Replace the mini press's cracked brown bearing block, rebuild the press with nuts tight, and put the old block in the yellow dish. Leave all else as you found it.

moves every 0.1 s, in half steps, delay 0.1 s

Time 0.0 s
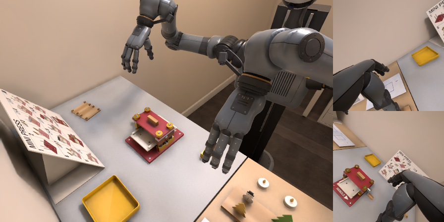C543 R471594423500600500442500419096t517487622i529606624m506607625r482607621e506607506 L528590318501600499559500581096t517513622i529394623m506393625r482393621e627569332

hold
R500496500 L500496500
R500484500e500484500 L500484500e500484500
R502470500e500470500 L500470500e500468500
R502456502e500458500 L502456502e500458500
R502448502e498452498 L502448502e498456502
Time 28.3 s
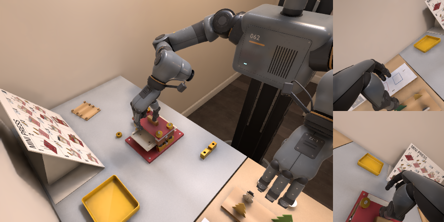C543 R480625370500600500413500450028t516516623i526577625m506544575r487540566e492602468 L554599300500600500571500571058t517490624i527416625m506416624r484415621e661552314

R532504487500514500500
hold
R500500500
hold
R500502500t501503500i500498500
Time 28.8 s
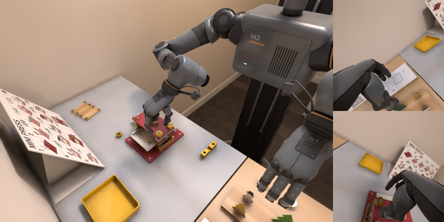C543 R486625367500600500409499458028t516516623i526577625m506544575r487540566e492604464 L554599300500600500571500571058t517490624i527416625m506416624r484415621e661552314

R500518500t501505500i500496500
R500536502t500505500
R498540502t500504500i500496500
R498534502t500504500i500496500
R500520502i500496500
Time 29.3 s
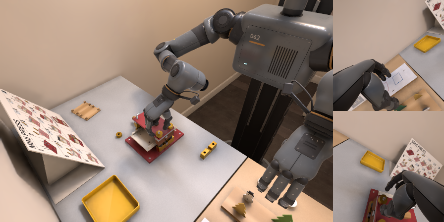C543 R485632367500600500409500458020t517521623i526572625m506544575r487540566e494607466 L554599300500600500571500571058t517490624i527416625m506416624r484415621e661552314

Rt500504500i500496500
Rt500504500i500496500
Rt500504500i500496500
Rt500504500i500496500
Rt500504500i500496500
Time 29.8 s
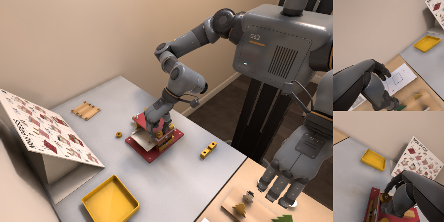C543 R486634368500600500409500458012t517526624i525565625m506544575r487540566e494607466 L554599300500600500571500571058t517490624i527416625m506416624r484415621e661552314

Rt500501500i500499500
Rt501512497i499489497m500500499r500500499
Rt502523492i498478491m500500497r500500497
R500500500500496500500t503531488i497471486
R500500498500474500500m500500497r500500497
R498500498502450500500t506530488i498471486m500500497r500500497
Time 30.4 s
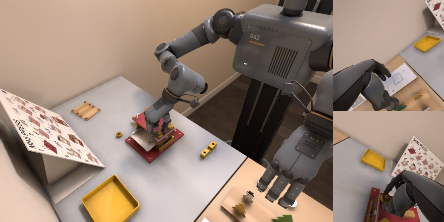C543 R486634367500600500411500455007t514530623i525562624m506544572r487540564e494606468 L554599300500600500571500571058t517490624i527416625m506416624r484415621e661552314

R496498501500440500500m500500497r500500497e492464552
R496500501500438500500t510530488m500500497r500500497
R496500501500436500500
R496500499500436500500m500500497r500501497
R498500498500438500500
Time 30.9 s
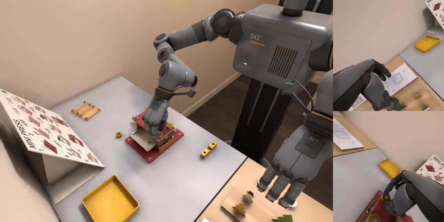C543 R486634367500600500448500414007t513530623i525562624m506544568r487540559e492597478 L555599300500600500571500571058t517490624i527416625m506416624r484415621e661552314

R498500498500438500500m500500497
R498500498500438500500m500501498r500501499
R498500498500438500500
R498502498500438500500
R498502498500442500500
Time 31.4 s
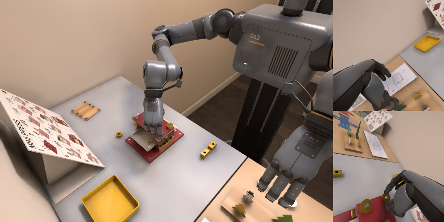C543 R486633366500600500503500400007t513530623i525562624m506545564r487542557e490591479 L554599300500600500571500571058t517490624i527416625m506416624r484415621e661552314

R498500498500462498500t510530488m500500499r500501499
hold
hold
R500502498
Rt507523492i498478491
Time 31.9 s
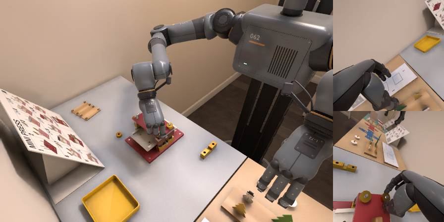C543 R486633366500600500525499403007t514530623i525562624m506545563r486543556e489590477 L554599300500600500571500570058t517490624i527416625m506416624r484415621e661552314

Rt502508498i499492498
Rt500499500i500501500 L500500498
Rt500499500i500501500
Rt501499500i500502500
Rt500499500i500502500
Rt501494500i501506500m500500502r500499502
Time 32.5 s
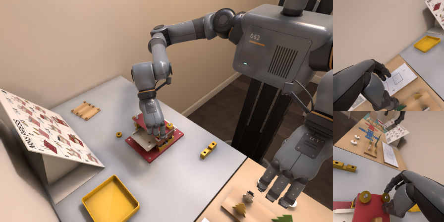C543 R486633366500600500525500403011t514527623i525564624m506545563r486543556e489590477 L554599300500600500571500570058t517490624i527416625m506416624r484415621e661552314

Rt502490500i501508500m500500506r500499505
R500502502t503490500m500498507r500499506
Rt503492500m500499507r500499505
Rm500500506r500499505
Rt502497501r500499504
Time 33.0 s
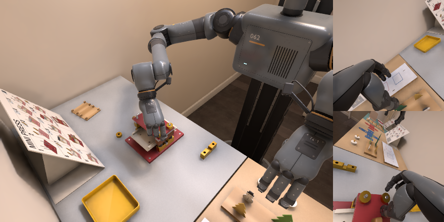C543 R486633366500600500525500403024t517518623i526573624m506543572r487541563e489590477 L555599300500600500571500571058t517490624i527416625m506416624r484415621e661552314

Rr500499503
Rt501498501
Rt501499501r500500501
R500502500500500500500t501500501
R505502495
R506502487
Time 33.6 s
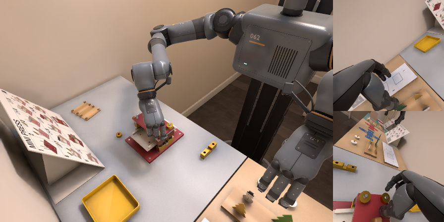C543 R486633365500600500526500403026t518516624i526573624m506544574r487540567e489590476 L554599300500600500571500571058t517490624i527416625m506416624r484415621e661552314

R496502476500500500500t500502500
R485502468t500503499
R490502463t499504499
R504502461t499506499
R524500468t499508499
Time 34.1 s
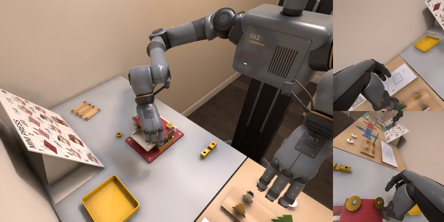C543 R484633358500600501525501403029t516513624i526573624m506544574r487540567e488592468 L554599300500600500571500570058t517490624i527416625m506416624r484415621e661552314

R537500480t501510499
R543500502t504509499 L504500499
R540500522t507506500
R520500537t506500501
R496500543t504497501 L499498504
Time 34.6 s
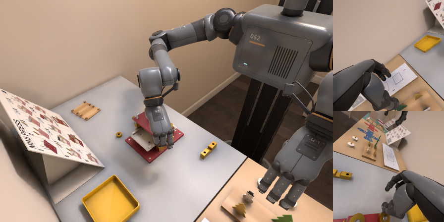C543 R493633359500600500526500403016t518526623i526573624m506544574r487540567e488593471 L555599300500600500571500571058t517490624i527416625m506416624r484415621e661552314

R474500532t501495501
R460502516t499492501
R459502494t496491501
R460502478t494492501
R478502463t493499500
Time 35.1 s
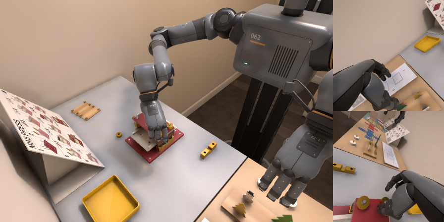C543 R485633362500600500525500403028t522514624i526573624m506544574r487540567e488592472 L555598300500600500571500570058t517490624i527416625m506416624r484415621e661552314

R502500457t493504500
R525500466t493507499
R539500480t496510499 L504500497
R543500502t501511499
R537498521t507509500
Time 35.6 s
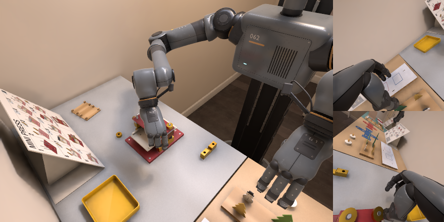C543 R489633356500600500526500403021t508521622i526573624m506544574r487540567e488593467 L554599299500600500571500570058t517490624i527416625m506416624r484415621e661552314

R521500535
R500502542t508496502
R475504536t506492502 L499498504
R459504522t503487502
R453504499t497485502
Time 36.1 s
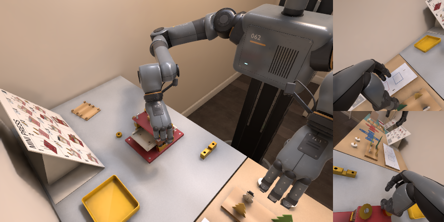C543 R490633363500600500526500403013t526529622i526573624m506544574r487540567e489592474 L555599300500600500571500571058t517490624i527416625m506416624r484415621e661552314

R457504480t494484502 L492502501
R472502464t491491501 L494502499
R500502458t492500500
R523500466t493505499
R539498480t495509499 L506500497
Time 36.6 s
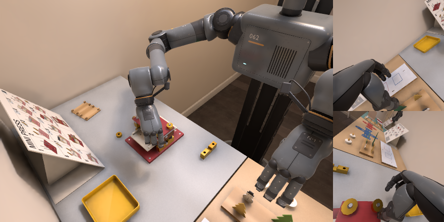C543 R485633357500600501525501403034t514508624i526573624m506544574r487540567e488593467 L554599300500600500571500570058t517490624i527416625m506416624r484415621e661552314

R544498499t500512500
R541498518t507512500 L504500499
R529498532t510511501
R514500542t514505501
R492502540t514495503 L505494507
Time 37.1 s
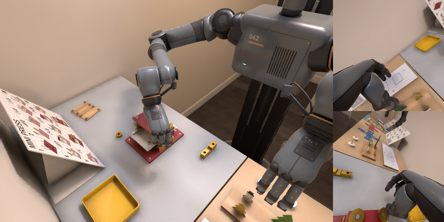C543 R491632359500600500527500404007t510535620i526573624m506544574r487540567e488593472 L555599299500600500571500571058t517490624i527416625m506416624r484415621e662552314

R468506531t510486504
R457508508t508479504
R456508490t502472505 L488502504
R468508478t497467506
R486510474t494464505
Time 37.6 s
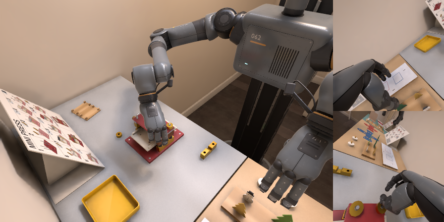C543 R486632358500600499526499403007t528535620i526573624m506544574r487540567e488593469 L555599300500600500571500571058t517490624i527416625m506416624r484415621e661552314

R511512482t493464503
R528512496t492468501
R532510513t491473499 L500498502
R529510530t492476499e502494530
R513510545t494477499
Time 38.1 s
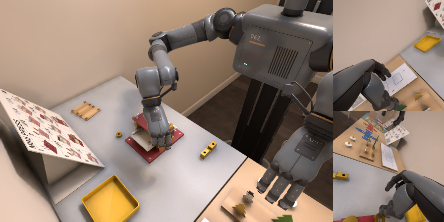C543 R492632356500600500526500403023t516519623i526573624m506544574r487540567e488593468 L555599299500600500571500571058t517490624i527416625m506416624r484415621e661552314

R492510552
R466510544
R458504518t498498499
R464502489t503516501 L501502496
R474500474t502517500
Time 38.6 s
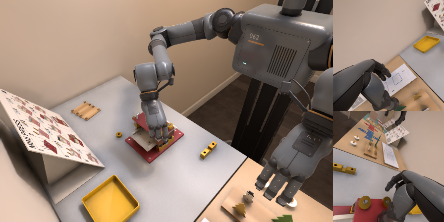C543 R486633363500600500525500403037t515505624i526573624m506544574r487540567e489591474 L554599300500600500571500570058t517490624i527416625m506416624r484415621e661552314

R491498465500498500500t502515500
R505500465 L500498502
R522498472t502506499
R538498484t503507499 L500500500
R543498504
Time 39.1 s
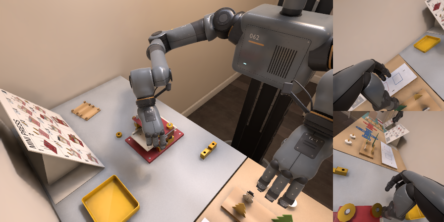C543 R487633355500600500526500403022t513520623i526573624m506544574r487540567e488593466 L554599300500600500571500570058t517490624i527416625m506416624r484415621e661552314

R538500523t506503500
R518502540t505498501
R495502545500502500500t503496501 L497498507
R475502536t501493501
R460502518t498491502 L496500501
